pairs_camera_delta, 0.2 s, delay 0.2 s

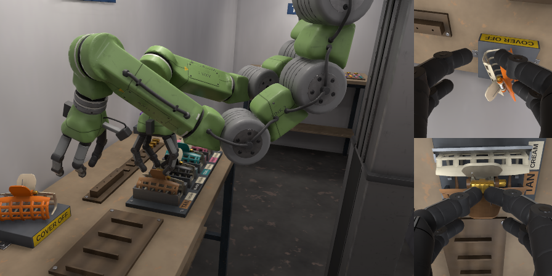R -127 71 863, -5 94 35, 96 13 -23, 1, tips 18 -8 147, 18 9 147, -18 29 147, -18 -29 147. L -272 53 720, -33 77 55, -26 49 -83, 20, tips 19 18 147, 18 -18 147, -18 -40 147, -18 41 147. Base. Camera 1333, 4 -94 -35

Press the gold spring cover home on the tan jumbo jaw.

R: position x=+0 y=+5 z=+2 grip=-1 thumb thumb_x=+0 thumb_y=+0 thumb_z=+0 index index_x=+0 index_y=-1 index_z=+0 middle middle_x=+0 middle_y=+0 middle_z=+0 ring ring_x=+0 ring_y=+0 ring_z=+0 | L: position x=+0 y=+0 z=+0 grip=-1 thumb thumb_x=+0 thumb_y=+0 thumb_z=+0 index index_x=+0 index_y=+0 index_z=+0 middle middle_x=+0 middle_y=+0 middle_z=+0 ring ring_x=+0 ring_y=+0 ring_z=+0 | base forward=+0 left=+0 turn_left=+0.0
